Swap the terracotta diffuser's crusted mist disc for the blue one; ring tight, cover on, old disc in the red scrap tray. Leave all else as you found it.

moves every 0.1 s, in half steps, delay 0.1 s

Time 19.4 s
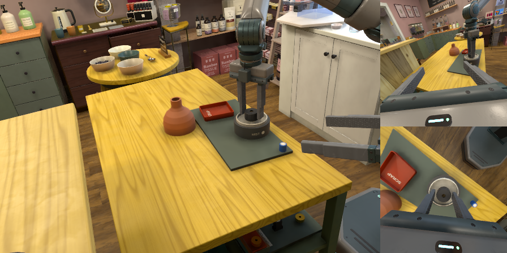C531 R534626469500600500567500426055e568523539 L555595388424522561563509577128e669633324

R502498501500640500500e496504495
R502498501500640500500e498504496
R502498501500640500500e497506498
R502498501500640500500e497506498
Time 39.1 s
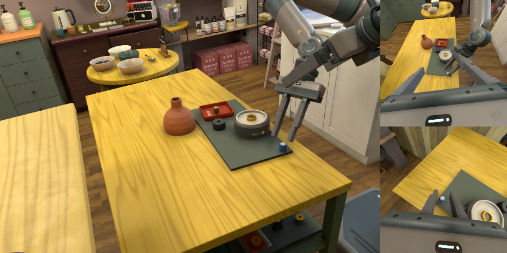C531 R551630435458579455426500568039e562532537 L559575420462567564586500551128e627591337

hold
hold
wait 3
R499498502
hold
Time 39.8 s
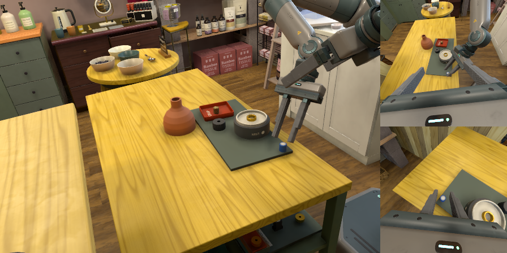C531 R551630435459579454426500567039e562533537 L559575420462567564586500551128e627591337

hold
hold
R502514501
R503528499
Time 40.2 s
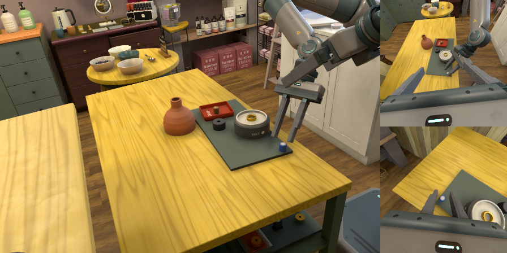C531 R551630435459579454426500567039e562533537 L559575420462567564586500551128e627591337

R503534499
R503528499
hold
hold
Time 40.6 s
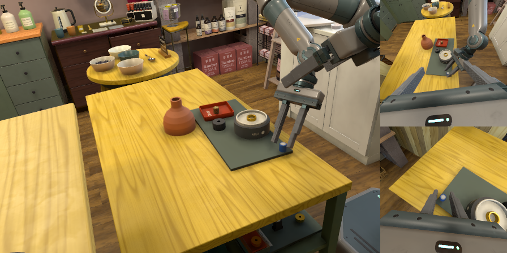C531 R551635435459579454426500567039e560537536 L559575420462567564586500551128e627591337

hold
R502500501
hold
hold
R503498499500500500461
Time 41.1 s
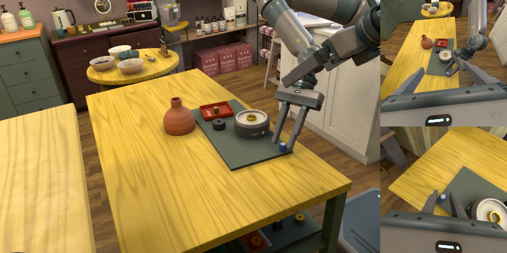C531 R551636435459579454426500567039e560538535 L559575420462567564586500551128e627591337

hold
hold
hold
R502490501
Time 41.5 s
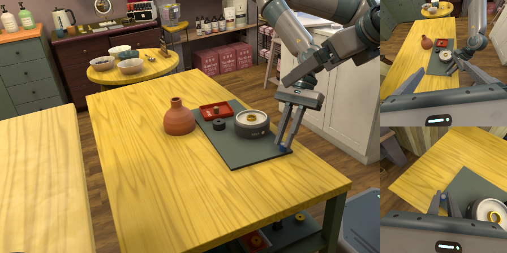C531 R551636435459579454426500567020e560538535 L559575420462567564586500551128e627591337

R502476501e507486504
R497454508500506500500e515470510
R491428518500514500500e526450519
R478414538500524500500e536440533
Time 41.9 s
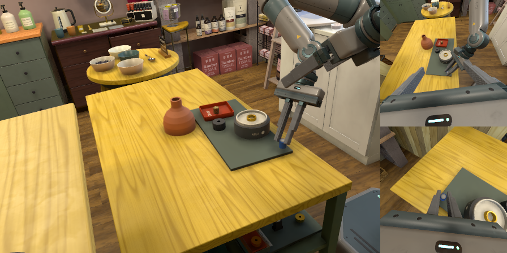C531 R550632436458579455427500569020e561535536 L559575420462567564586500551128e627591337

R466412561500532500500e541440548
R454426587502538501500e541454562
R443444604502542501500e537472569
R439468613502542501500e530494572
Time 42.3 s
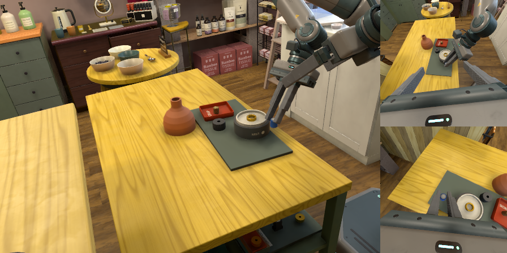C531 R544618446451579463441500581020e567526544 L559575420462567564586500551128e627591337

R439488613500540500500e522510569
R447508597500532500500e512522560
R463524572502522501500e500528538
R479526541502512501500
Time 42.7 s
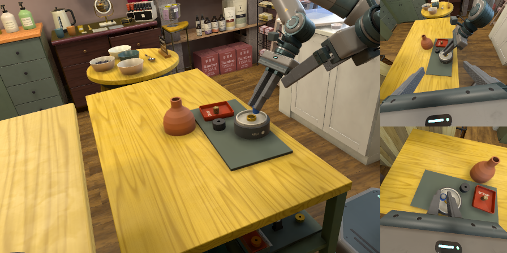C531 R534616464444579474459501591020e572526557 L559575421462567564586500551128e627591337

hold
hold
hold
hold
hold
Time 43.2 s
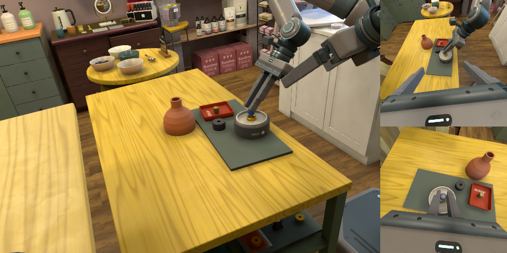C531 R532619468443579477463500593020e571529559 L559575420462567564586500551128e627591337

hold
hold
R504498498
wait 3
R503508502
R503516502
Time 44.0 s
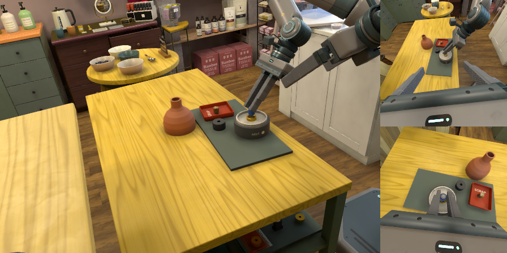C531 R532619467443579477463500593020e571529559 L559575421462567564586500551128e627591337

R503522502
R502518501
R502516501
R503514499
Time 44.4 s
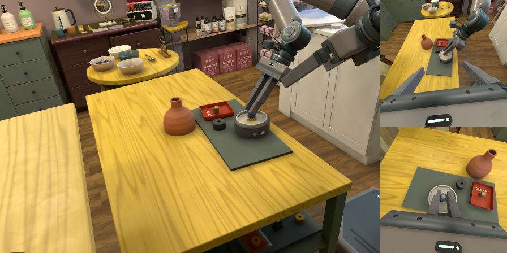C531 R532623468443579477463500593020e570530559 L559575421462567564586500551128e627591337

R503510499
R503504499
hold
hold
